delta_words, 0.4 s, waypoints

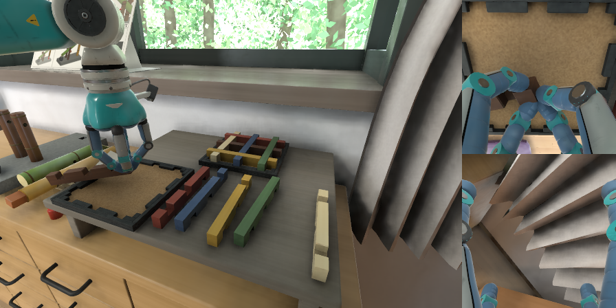R 344 137 200, 5 59 80, 99 4 -9, 126, tips 0 -73 123, 72 0 123, 0 72 123, -72 0 123. L -175 182 329, 0 100 1, 91 0 41, 0, tips 0 6 120, 21 0 121, 0 -8 120, -6 0 119. Base. Camera 317, 0 44 90, 100 0 0

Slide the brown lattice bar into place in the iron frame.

R right 0t500500500i500500500m500500500r500500500 L right 24 down 4 away 7 ccw 8t500491494i482500492m500515490r513500491 B500500500
